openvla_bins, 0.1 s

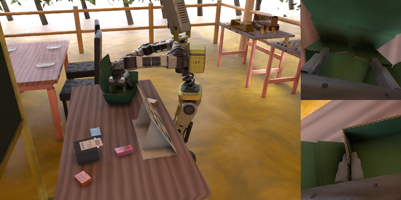R -159 -127 2172, 58 76 28, -15 45 -88, 5. L -242 -52 1930, -1 89 46, -98 -9 15, 90. Base. Camera 906, -2 -89 -45

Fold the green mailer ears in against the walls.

127 123 126 129 127 131 33 128 128 128 128 128 128 188 128 128 128
